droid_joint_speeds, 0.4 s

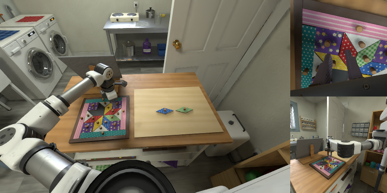R joints -56 86 89 105 94 92 28, 731 31 883, 0 0 -100, -97 -23 0, 26. Torso joints 643. Base. Camera 246 -22 1434, 65 -19 -74, -28 -96 0

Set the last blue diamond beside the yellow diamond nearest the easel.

[0.34, 0.00, 0.01, 0.27, 0.00, 0.00, -0.88, 0.76, 0.000, 0.000, 0.000, 0.000]
